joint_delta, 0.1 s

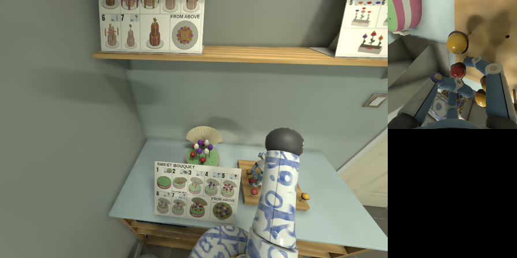R joints 10 52 -24 89 42 75 66, 483 -103 914, -17 51 -85, -52 -77 -36, 48, tips 0 28 103, 29 17 147, -29 17 146. Torso joints 594. Base. Camera 25 162 1628, 76 10 -64, 12 -99 0

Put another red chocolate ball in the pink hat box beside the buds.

R500500500500500500500493t500501500i496498501m504498501
